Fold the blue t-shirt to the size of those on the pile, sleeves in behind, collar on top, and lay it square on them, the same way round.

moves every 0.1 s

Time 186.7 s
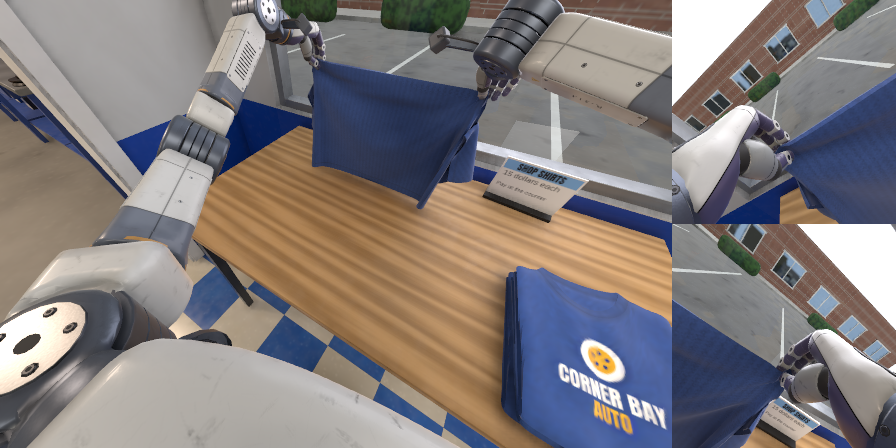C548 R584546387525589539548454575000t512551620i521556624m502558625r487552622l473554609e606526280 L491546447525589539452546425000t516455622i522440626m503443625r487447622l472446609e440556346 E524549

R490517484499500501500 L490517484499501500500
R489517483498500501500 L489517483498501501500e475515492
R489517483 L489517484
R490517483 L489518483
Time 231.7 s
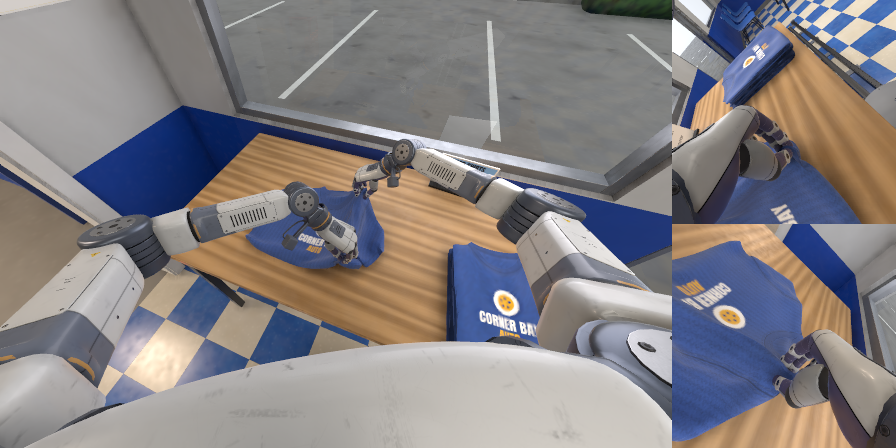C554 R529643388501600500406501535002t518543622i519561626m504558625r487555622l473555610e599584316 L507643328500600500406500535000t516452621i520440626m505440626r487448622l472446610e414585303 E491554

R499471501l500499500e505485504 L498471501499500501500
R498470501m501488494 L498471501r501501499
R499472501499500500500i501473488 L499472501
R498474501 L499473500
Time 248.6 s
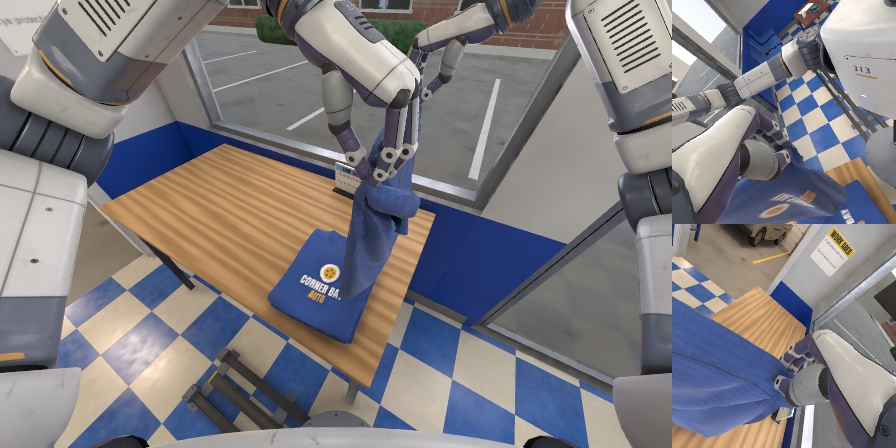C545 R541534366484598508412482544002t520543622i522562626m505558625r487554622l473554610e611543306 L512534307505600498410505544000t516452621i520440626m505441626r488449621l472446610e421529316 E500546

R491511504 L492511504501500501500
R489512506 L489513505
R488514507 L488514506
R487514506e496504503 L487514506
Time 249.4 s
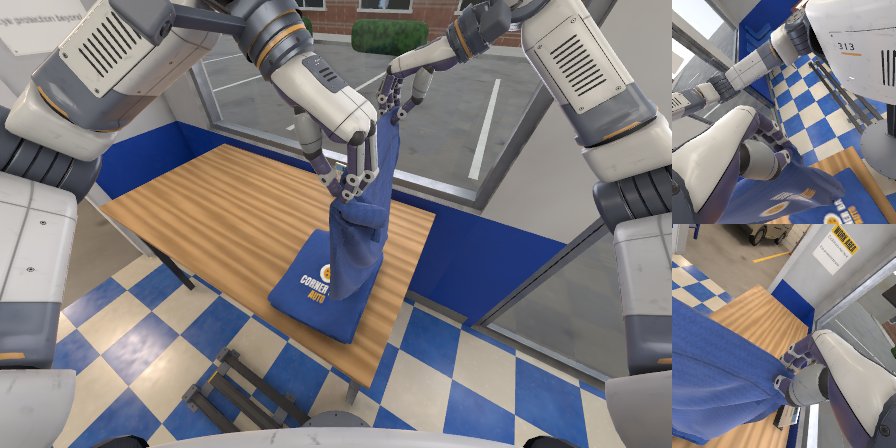C545 R534543370485598508412483544002t520543622i522562626m505558625r487554622l473554610e608546309 L505543311503600499410503544000t516452621i520440626m505441626r488449621l472446610e413536314 E500546

R488512506 L488512506
R487512506 L488512506501500501500
R487512506 L487512506
R487513506 L486512506
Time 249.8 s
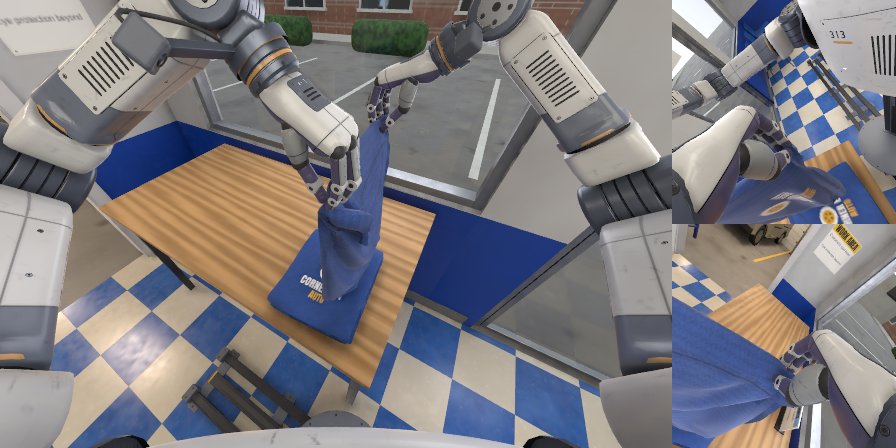C545 R528548372485598508412483544002t520543622i522562626m505558625r487554622l473554610e606548310 L499548314502600499410502544000t516452621i520440626m505441626r488449621l472446610e409539313 E500546

R487512506 L487512506
R486512507 L486513506500500501500
R486513507 L486513507
R486513507 L486513507
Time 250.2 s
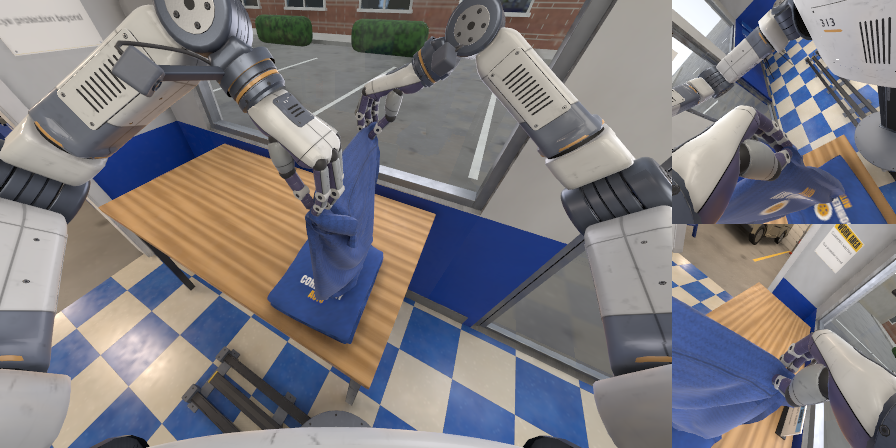C545 R523553375485598508412483544002t520543622i522562626m505558625r487554622l473554610e602550312 L494553316501600499410502544000t516452621i520440626m505441626r488449621l472446610e404543311 E500546

R486513507 L486513507
R485512507 L485513507
R485512507 L485512507501500501500
R485512507 L485512507
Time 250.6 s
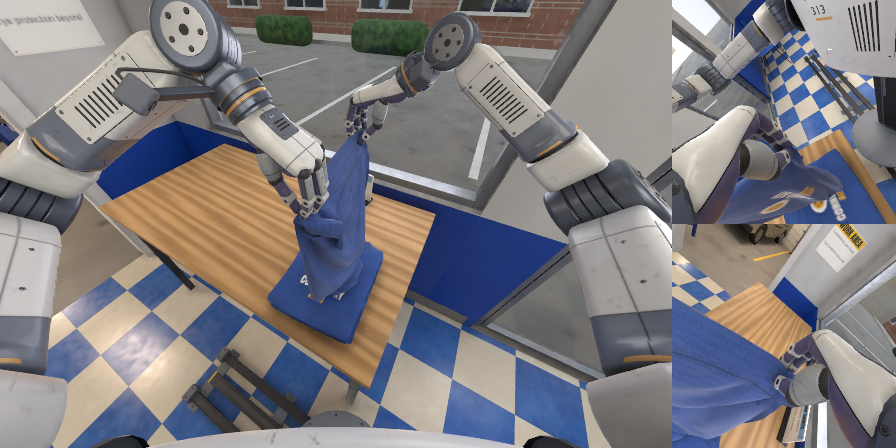C545 R518558377485598508412483544002t520543622i522562626m505558625r487554622l473554610e599552314 L489558319501600499410501544000t516452621i520440626m505441626r488449621l472446610e400547309 E500546

R487512507 L486511506
R487511506 L488511506
R488509505 L488509505
R489508505 L489508505e492503494
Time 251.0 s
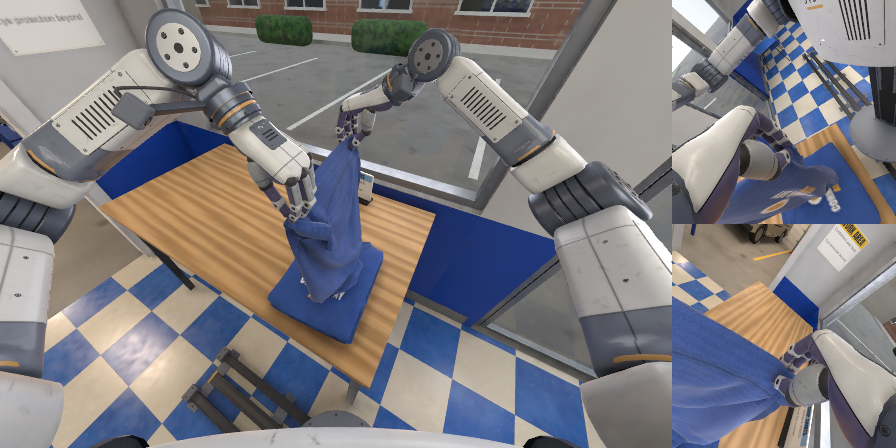C545 R514562380485598508412483544002t520543622i522562626m505558625r487554622l473554610e595554316 L485562321501600500410500544000t516452621i520440626m505441626r488449621l472446610e397550307 E500546

R491507504 L490507504500500501500e492501494
R492506504 L492507504
R493506503 L494506503
R495504503 L495504503
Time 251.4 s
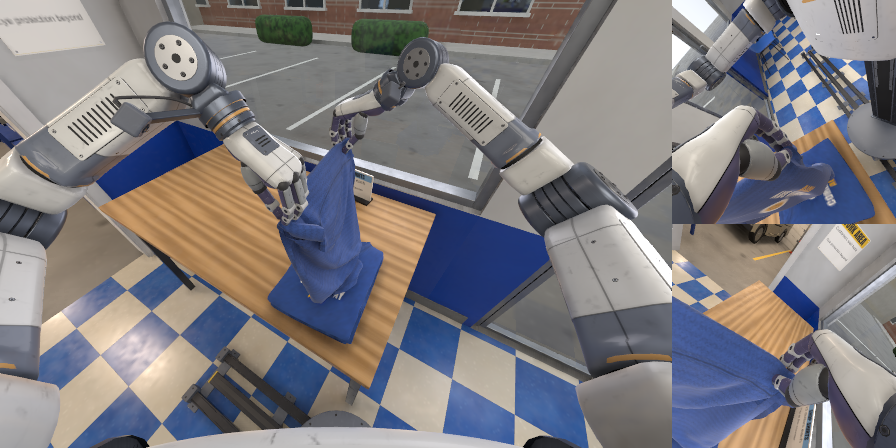C545 R510565382485598508412483544002t520543622i522562626m505558625r487554622l473554610e592555317 L481565323500600500410500544000t516452621i520440626m505441626r488449621l472446610e395551305 E500546

R496504502 L495503502
L497502501
hold
hold
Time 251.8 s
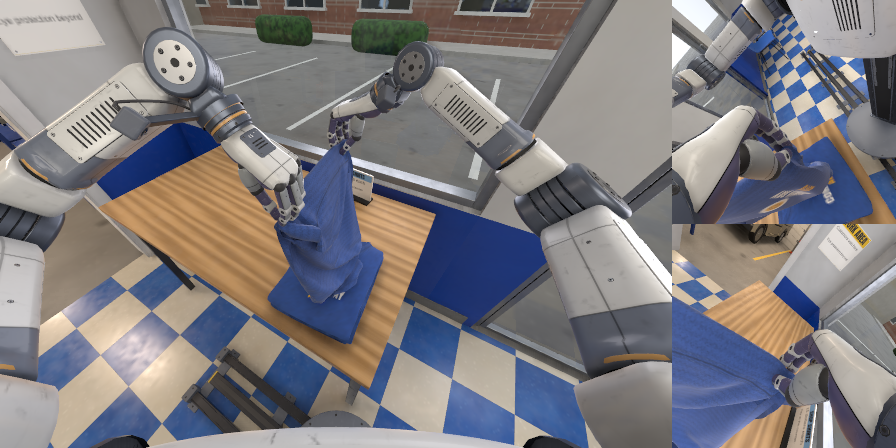C545 R509566382485598508412483544002t520543622i522562626m505558625r487554622l473554610e592555317 L479566323500600500410500544000t516452621i520440626m505441626r488449621l472446610e394551305 E500546

hold
hold
hold
hold
hold
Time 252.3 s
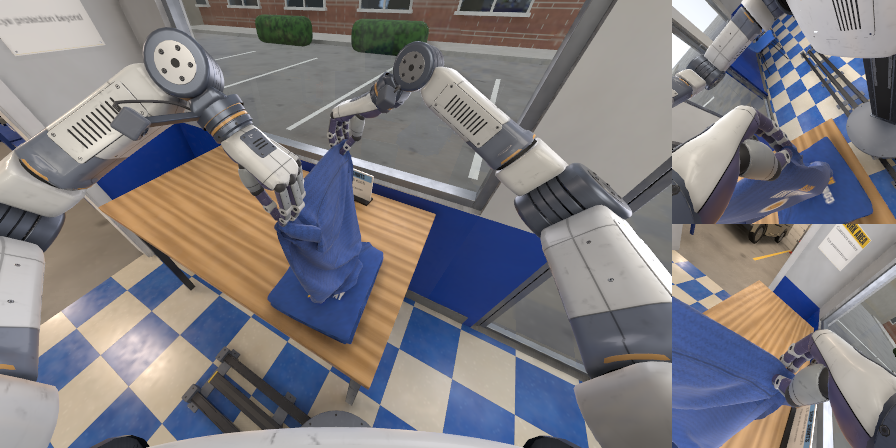C545 R509566382485598508412483544002t520543622i522562626m505558625r487554622l473554610e592555317 L479566323500600500410500544000t516452621i520440626m505441626r488449621l472446610e394551305 E500546

hold
hold
hold
R498500501 L499500501
R496500502500500501500 L497500501
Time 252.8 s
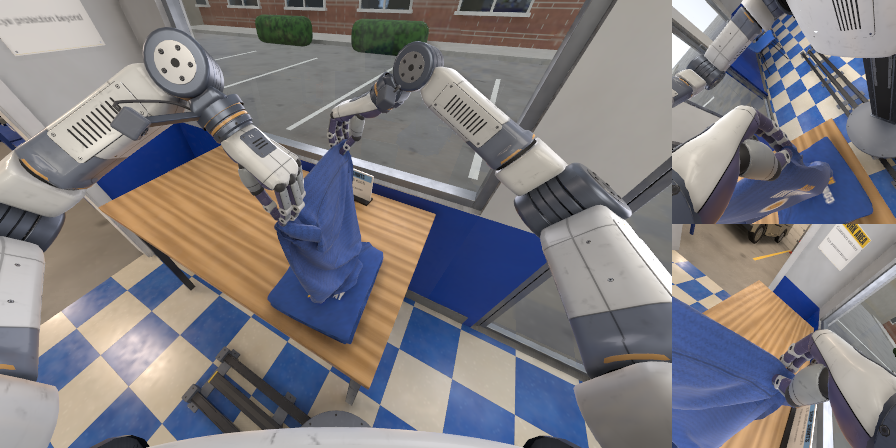C545 R508566382485598508412483544002t520543622i522562626m505558625r487554622l473554610e591555318 L479566324500600500410500544000t516452621i520440626m505441626r488449621l472446610e394551305 E500546

R494500503 L495500502
R492500504500500502500 L494500502
R490500505501500502500 L493501503
R488501506501500502500 L492501503
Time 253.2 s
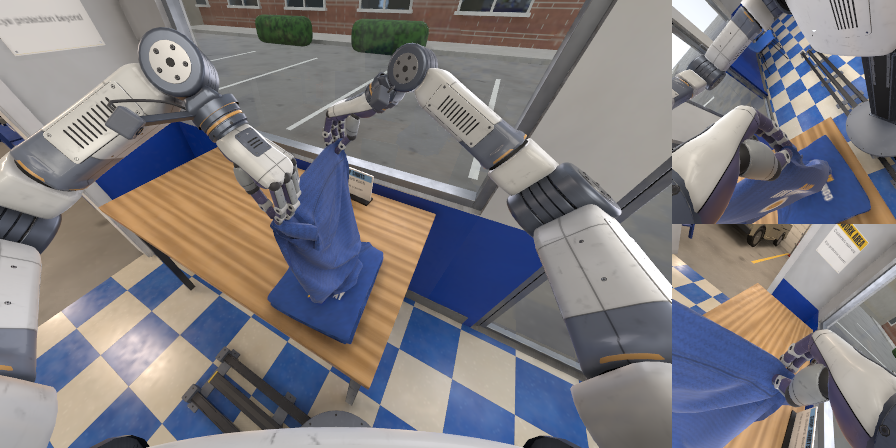C545 R505566384482598509412480544002t520543622i522562626m505558625r487554622l473554610e589556318 L477566324500600500410500544000t516452621i520440626m505441626r488449621l472446610e393552304 E500546

R488501506501500502500e492498503 L491501504
R487501506501500502500 L490501504
R487500506501500502500 L490501504
R487500506501500502500 L491500503
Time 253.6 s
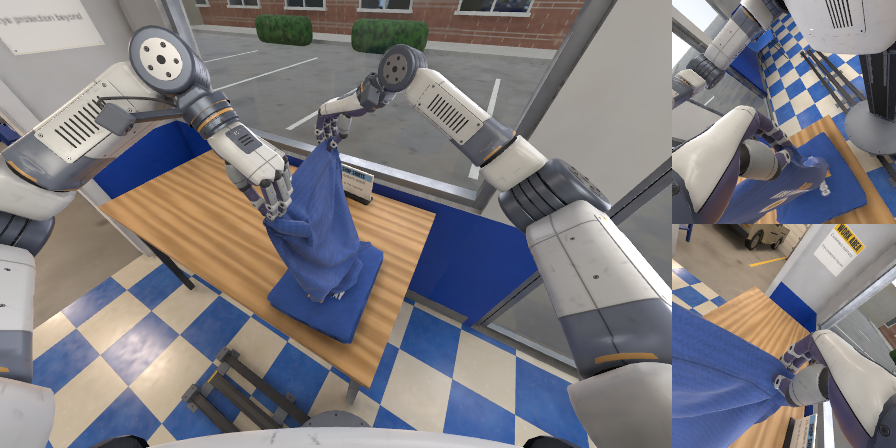C545 R501566386480598509413478543002t520543622i522562626m505558625r487554622l473554610e586555320 L474566326500600500410500544000t516452621i520440626m505441626r488449621l472446610e391552302 E500546

R487501506501500503500 L491500503
R487501506502500503500 L491501503
R488501506 L491501504
R487500506501500502500m500487494r500498500 L491501504
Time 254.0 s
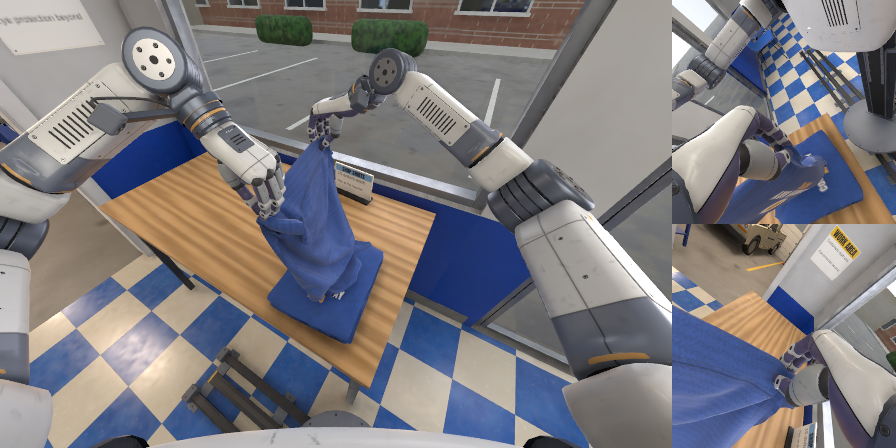C545 R496566388477597511413475543002t520544622i522562626m505558625r487554622l473554610e582556321 L471566327500600500410500544000t516452621i520440626m505441626r488449621l472446610e390553301 E500546

R487501506501500502500 L490500504
R487501506501500503500 L490500504e495498496
R488501506501500502500 L491501503e494498495
R489500507501500502500 L492501503
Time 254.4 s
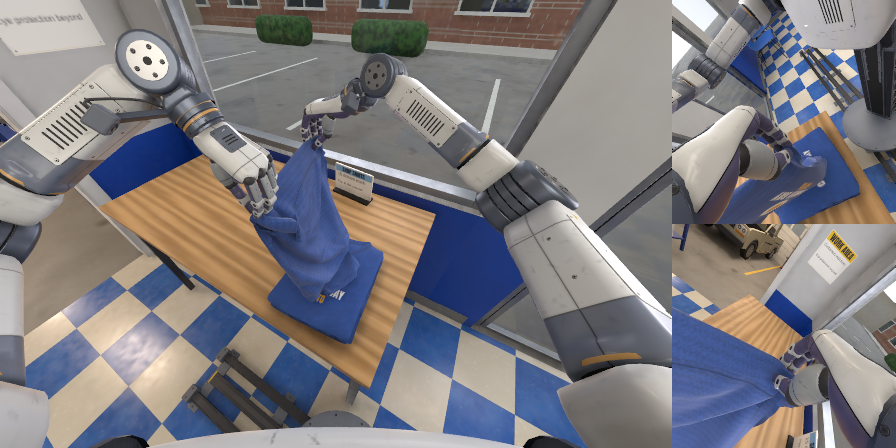C545 R491567391475596512414472542002t520544622i522562626m504558625r487553623l473554610e578556322 L467567329500600500410500544000t516452621i520440626m505441626r488449621l472446610e388553300 E500546

R489500506501500502500 L492501503
R490500505501500502500 L493500503
R493500503 L494500502
R495500502501500501500 L497500501
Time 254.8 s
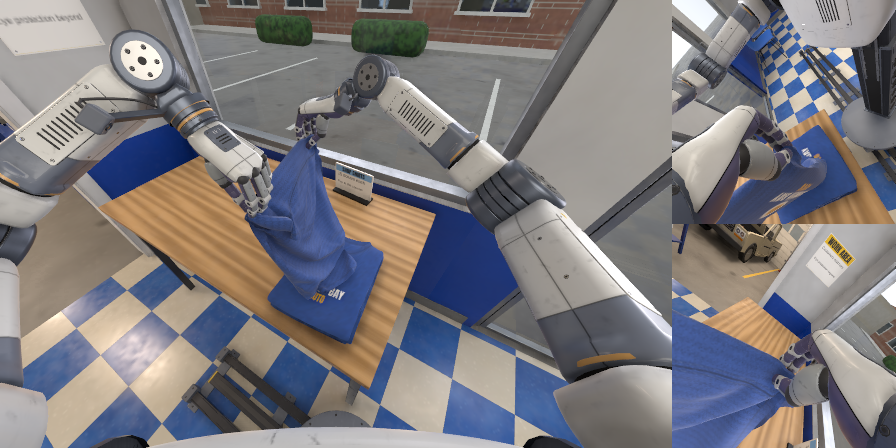C545 R487567393473595513414470542002t520544622i522562626m504558626r487553623l473554610e574557322 L464567330500600500410500544000t516452621i520440626m505441626r488449621l472446610e387553299 E500546

L498500501
R499500501 L500500500
hold
hold
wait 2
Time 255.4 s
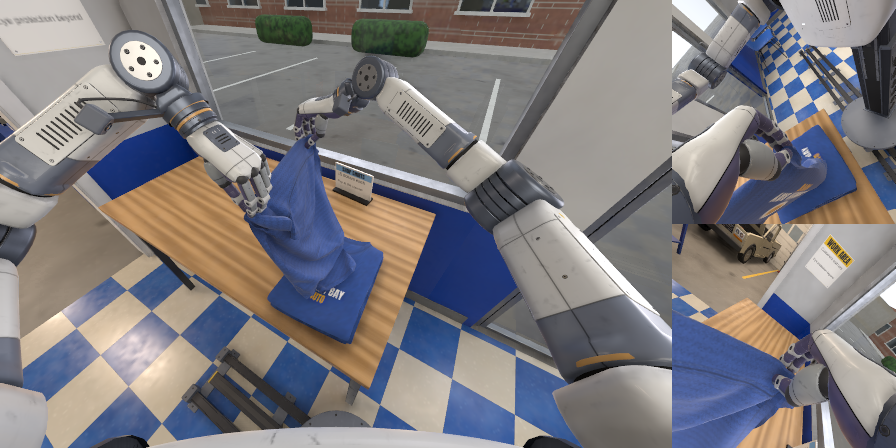C545 R487567393472595513414469542002t520544622i522562626m504558626r487553623l473554610e573557322 L464567330500600500410500544000t516452621i520440626m505441626r488449621l472446610e387553298 E500546

hold
hold
hold
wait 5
R499501500 L498502500
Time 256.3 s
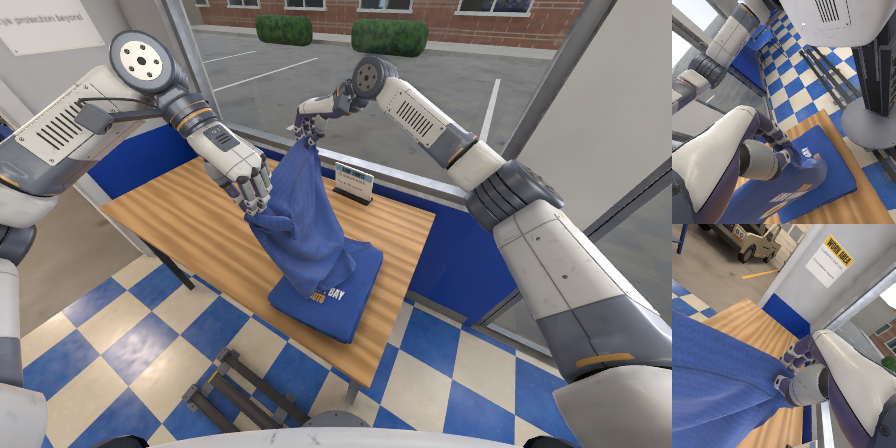C545 R487567393472595513414469542002t520544622i522562626m504558626r487553623l473554610e573557322 L464567330500600500410500544000t516452621i520440626m505441626r488449621l472446610e387553298 E500546

R498504501 L497504501
R495507502 L494507502
R494510503500501501500 L492510503
R492512503 L490513504
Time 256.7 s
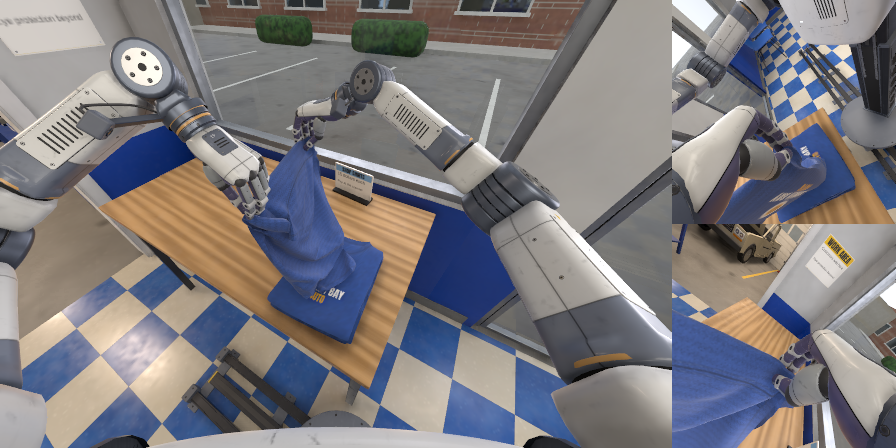C545 R485569394472595514415469542002t520544622i522562626m504558626r487553623l473554610e572558322 L462569331500600500410500544000t516452621i520440626m505441626r488449621l472446610e386554297 E500546

R491515504501500501500 L489514505
R490515504501500501500 L489515505
R491516504501500501500 L488515505
R491516504 L488516504
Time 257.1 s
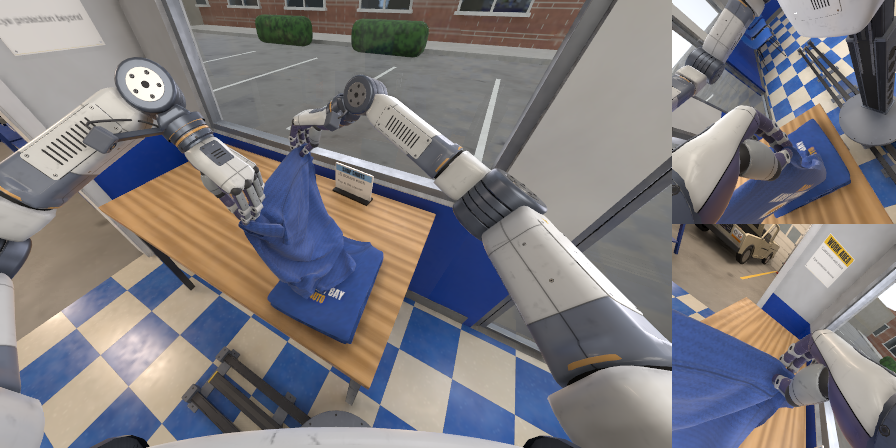C545 R482574395471595514415468542002t520544622i522562626m504558626r487553623l473554610e570561322 L459574332500600500410500544000t516452621i520440626m505441626r488449621l472446610e384557295 E500546

R491516504501500502500 L488516504
R490515504 L488516505
R490515505 L488515505
R490515505500500501500 L488515505
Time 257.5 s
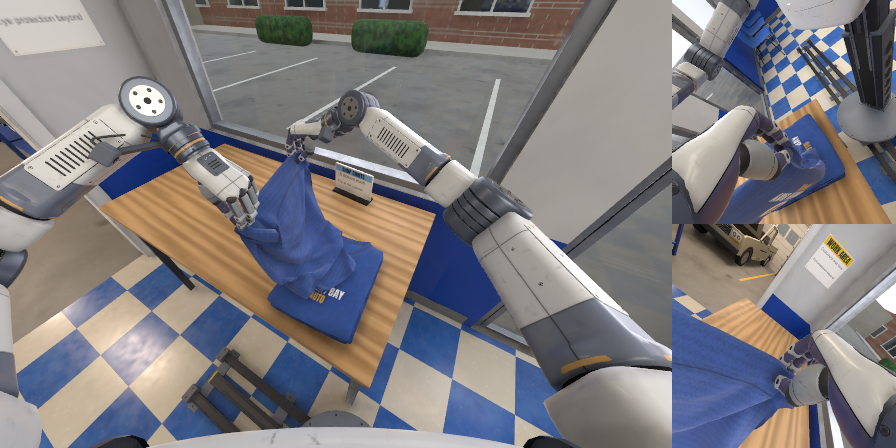C545 R479580396469594515416466541001t520544622i522562626m504558626r487553623l473554610e566565322 L454580334500600500410500544000t516452621i520440626m505441626r488449621l472446610e382560293 E500546

R491515504 L488516505
R491515504501501501500 L488516505
R491516504501501501500 L488516505t505469480e495503493
R491516505 L488515504e495502493
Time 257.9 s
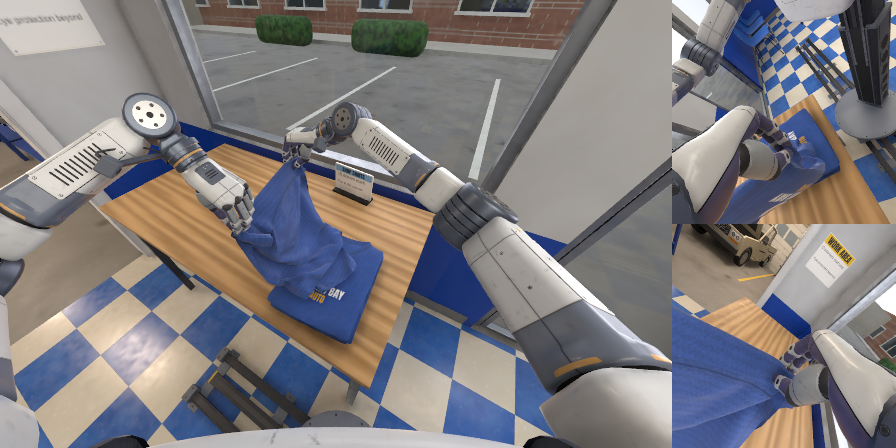C545 R475586398468594516416465541001t520544622i522562626m504558626r487553623l473554610e563567322 L450586336500600500410500544000t516452621i520440626m505441626r488449621l472446610e381562291 E500546

R491515505501500502500 L488515504500500499500e495502493
R491513504 L490514504
R493512503 L491512504
R495509502 L494509503
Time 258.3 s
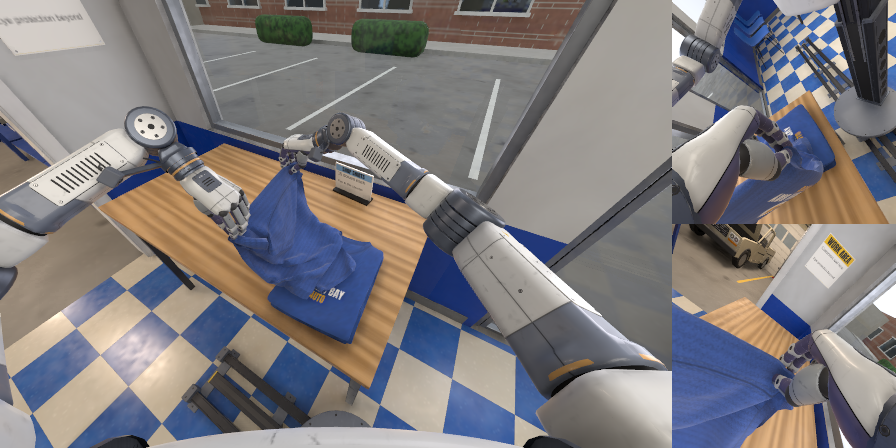C545 R471592400467593516417463541001t520544622i522562626m504558626r487553623l473554610e559570322 L445592338501600500410501544000t516452621i519440626m505441626r488448621l472446610e380563289 E500546

R496506501 L495506502
R498503501
hold
hold
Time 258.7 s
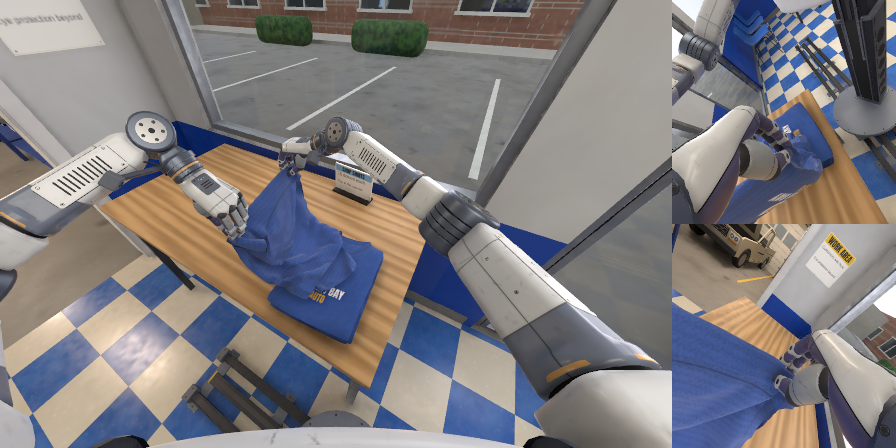C545 R470594400467593516417463541001t520544622i522562626m504558626r487553623l473554610e557570322 L444594339501600500410501544000t516452621i519440626m505441626r488448621l472446610e379563288 E500546

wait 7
R501497499 L501497498
R501493497e506495501 L501492496
R502488495 L502487494
R502485494 L503484492
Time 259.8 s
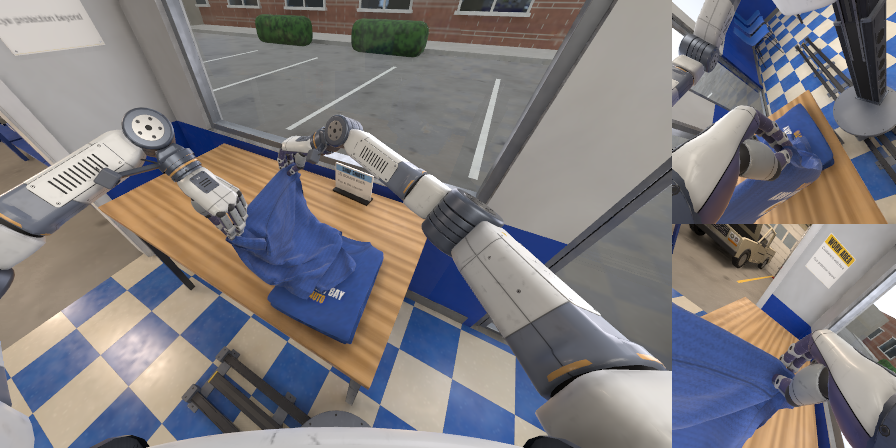C545 R470592399467593516417463541001t520544622i522562626m504558626r487553623l473554610e559569322 L444592338501600500410501544000t516452621i519440626m505441626r488448621l472446610e379562288 E500546

R502482492 L504481491
R502480491 L504478490
R503478490 L504475489
R503477489 L504474487
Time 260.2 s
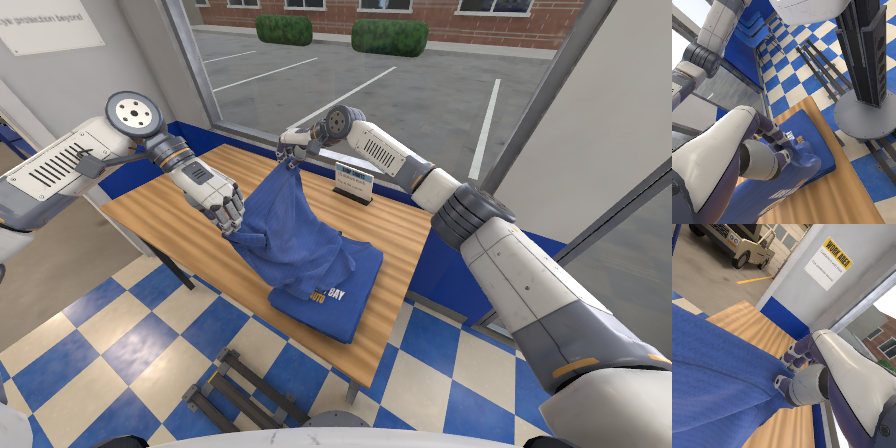C545 R471586397467593517417463541001t520544622i522562626m504558626r487554623l473554610e563567322 L445585335501600500410500544000t516452621i519440626m505441626r488448621l472446610e378560288 E500546

R503477489 L504474487
R503478489500500501500 L504476488
R502480490 L504479489
R502482491 L503481490
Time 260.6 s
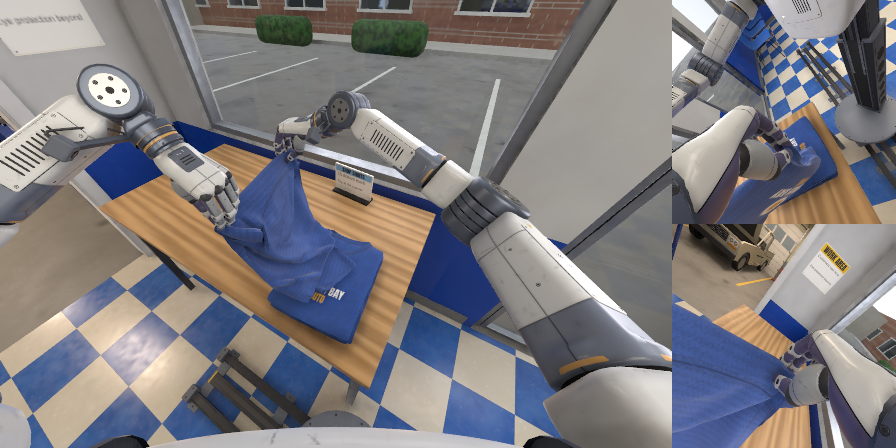C545 R472576392466593517417462541001t520544622i522562626m504558626r487554623l473554610e566564323 L447575330501600500410500544000t516452621i519440626m505441626r488448621l472446610e378557288 E500546

R502485493 L503483491
R502487493e508491500 L502485492500500501500
R502489494 L502488493
R502490495 L502490494
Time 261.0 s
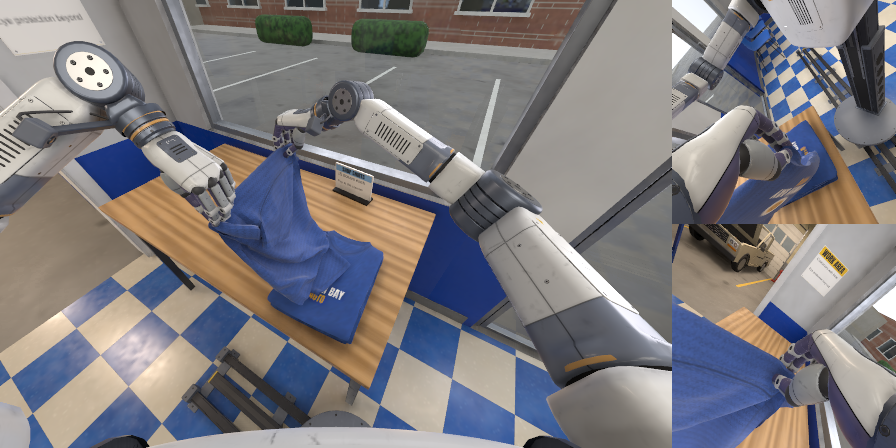C545 R473572390466593517417462541001t520544622i522562626m504558626r487554623l473554610e569561323 L448570327500600500410500544000t516452621i519440626m505441626r488448621l472446610e378555288 E500546

R501493496 L502492495
R500495497 L501494497e498495498
R500497498 L500497498
hold
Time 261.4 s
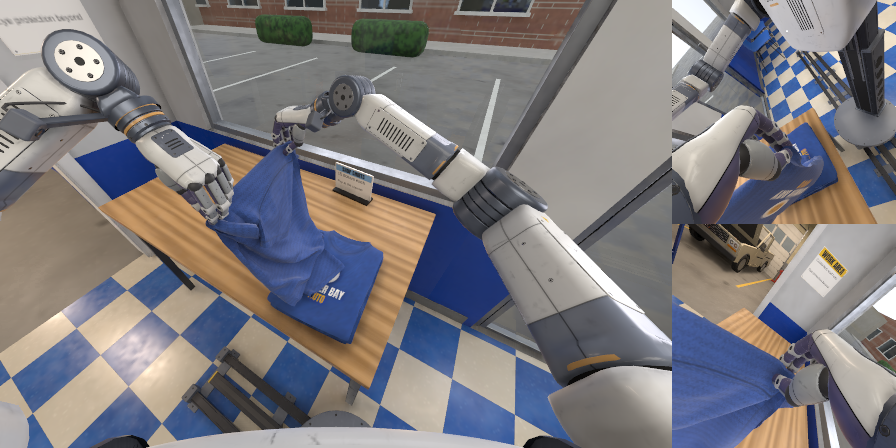C545 R473569388466593517417462541001t520544622i522562626m504558626r487554623l473554610e570560323 L448567325500600500410500544000t516452621i519440626m505441626r488448621l472446610e378554288 E500546

R501500500 L499502500
R500503501 L499504501
R500507501 L498508502
R500510502 L498510502
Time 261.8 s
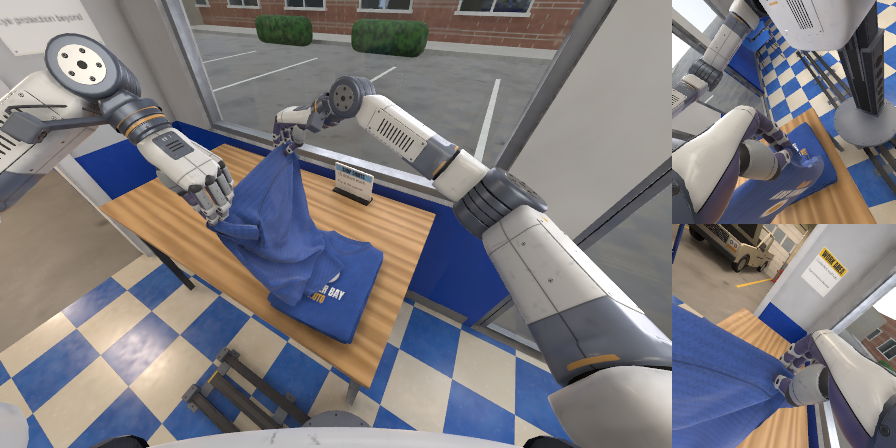C545 R473570388466593517417462541001t520544622i522562626m504558626r487554623l473554610e570560323 L448568326500600500410500544000t516452621i519440626m505441626r488448621l472446610e378554287 E500546

R500512502 L497513503
R500514503 L497516504
R499517504 L496519505
R499520505 L496521506
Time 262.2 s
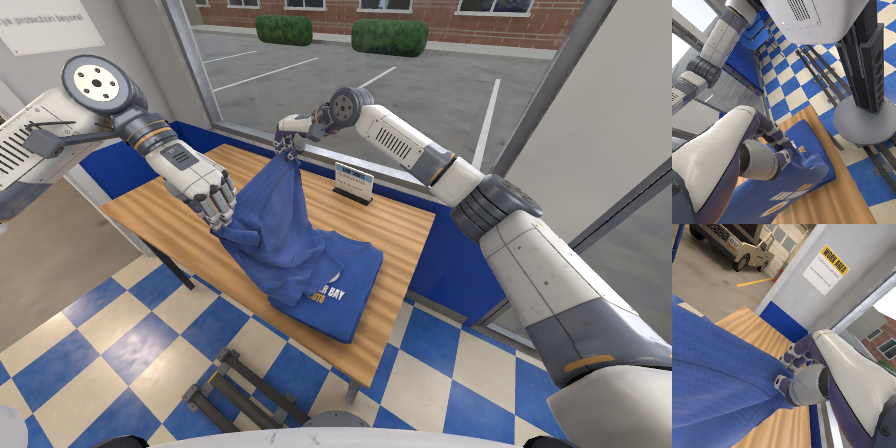C545 R473575389466593517417462541001t520544622i522562626m504558626r487554623l473554610e570563322 L447574327500600500410500544000t516452621i519440626m505441626r488448621l472446610e377556286 E500546

R499522505 L495523507
R499522505 L495525507
R500521506 L495525507
R500520506 L496523507
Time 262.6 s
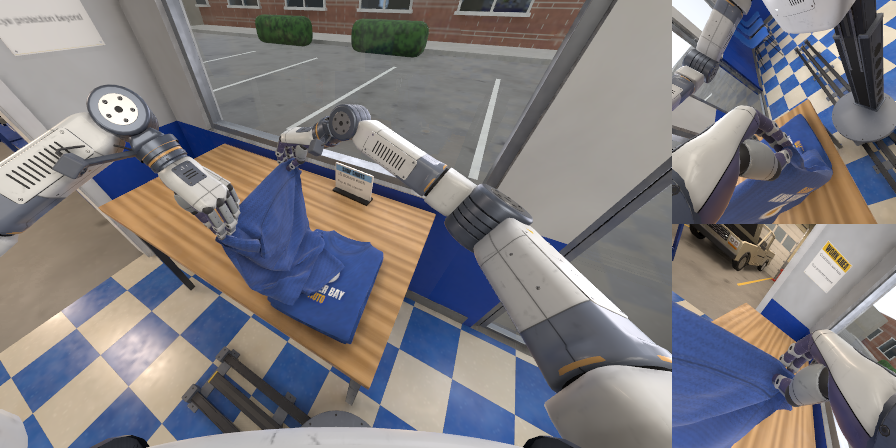C545 R473584391466593517417462541001t520544622i522562626m504558626r487554623l473554610e568568322 L445583330500600500410500544000t516452621i519440626m505441626r488448621l472446610e377560285 E500546

R500518505 L496520506
R499516504 L497518506
R499513504 L497514504
R499509503 L498510503
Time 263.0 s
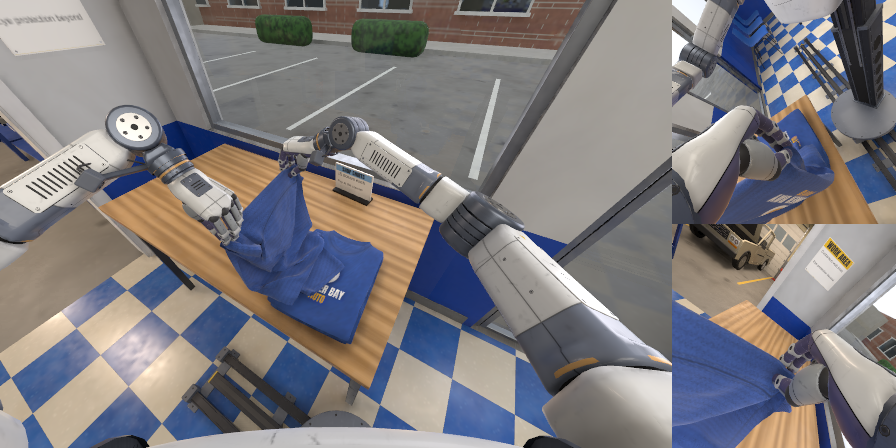C545 R473589393466593516417462541001t520544622i522562626m504558626r487554623l473554610e567571321 L444589332500600500410500544000t516452621i519440626m505441626r488448621l472446610e377562285 E500546

L499506502
R500502500
hold
hold
hold
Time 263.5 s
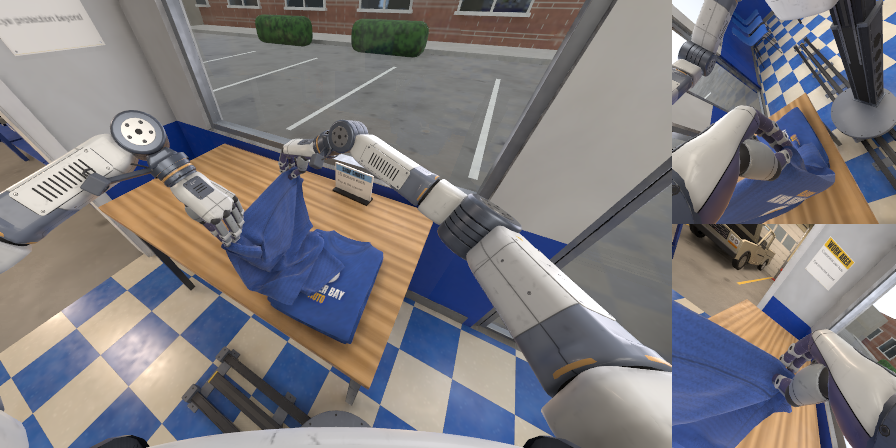C545 R472591393466593517417462541001t520544622i522562626m504558626r487554623l473554610e566572321 L444591333500600500410500544000t516452621i519440626m505441626r488448621l472446610e377563285 E500546

hold
hold
L499499499
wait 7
R502501500 L502502499501500501500e498496498
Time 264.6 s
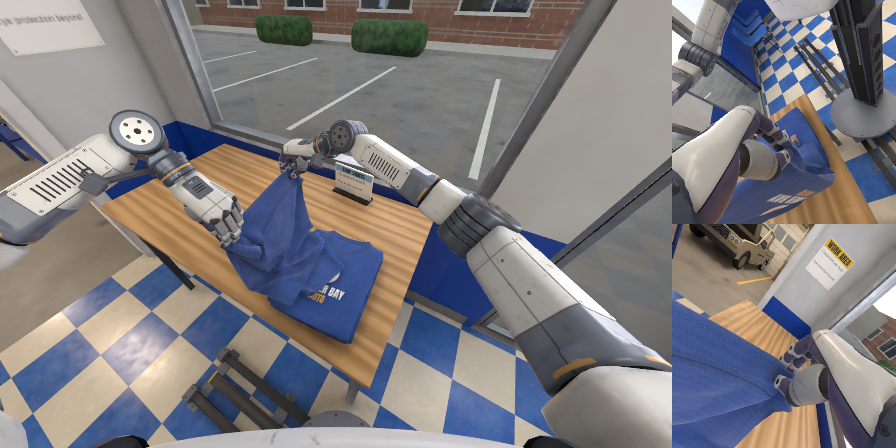C545 R472591393466593517417462541001t520544622i522562626m504558626r487554623l473554610e566572321 L443591333500600500410500544000t516452621i519440626m505441626r488448621l472446610e377563284 E500546

R504503499 L504504499
R506506498501500501500 L506505498502500503500
R508507498 L508507497502500504500
R510509497 L510509496502500505500
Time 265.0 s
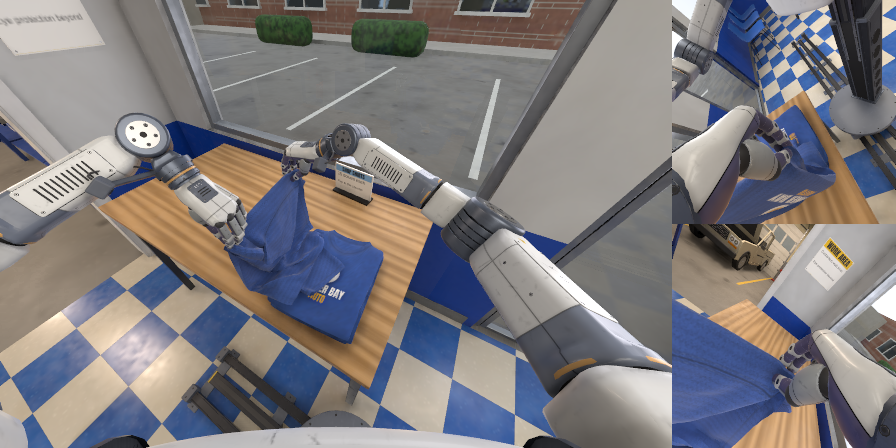C545 R474593393465592517417461541001t520544622i522562626m504558626r487554623l473554610e569574320 L445593332496600502410496544000t516452621i519440626m505441626r488448621l472446610e377562285 E500546

R512510497500500501500e514506497 L512511496502500505500
R513513496 L514513496503499506500
R515514496501500502500 L516514495504500507500
R516515495 L517515494504500508500
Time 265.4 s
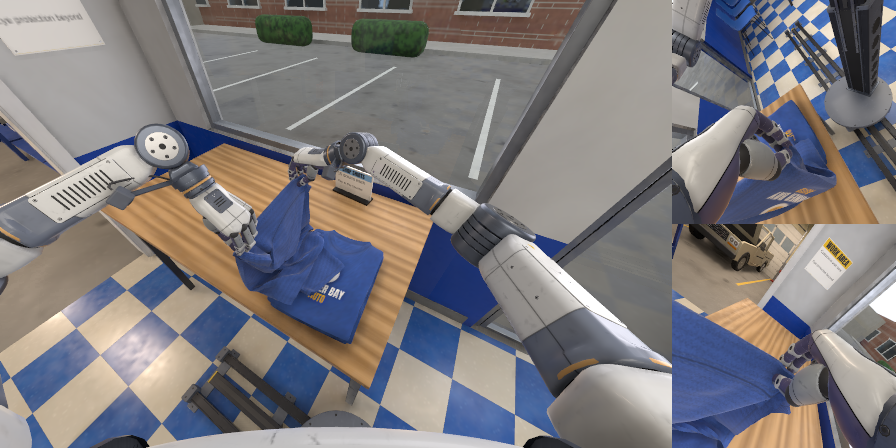C545 R478597392465592517418461541001t520544622i522562626m504558626r487554623l473554610e574577319 L449597331490599505411489543000t515452621i519440626m505441626r488448621l472446610e378563287 E500546

R517515495501500502500 L517515494504500507500
R516515495 L517515494504500507500
R516516495500500502500 L516516494503500507500
R516515495 L517515494503500508500
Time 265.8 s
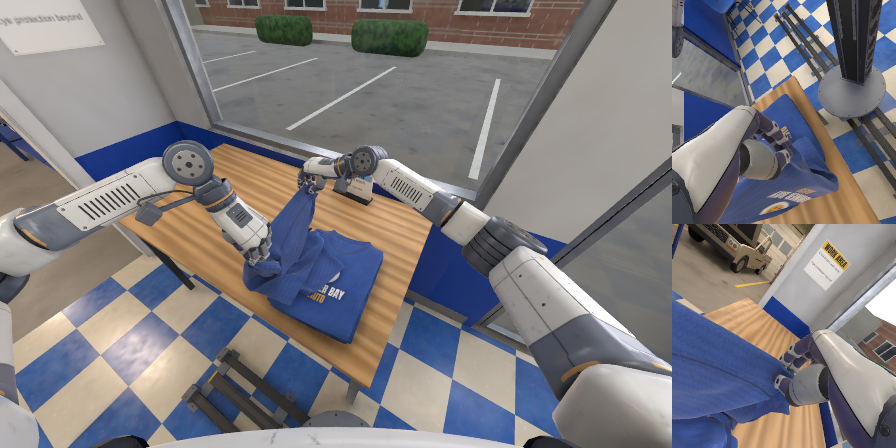C545 R484602390463591519418458540001t520544622i522562626m504558626r487554623l473554610e580582316 L455602329480598510412478543000t515452621i519439626m505440626r488448621l472446610e381564291 E500546

R516515495501500502500 L516515495504500508500
R516515495 L517515495504500508500
R515515494501500501500 L517516495504500507500
R516515495500500501500 L517516494504500507500
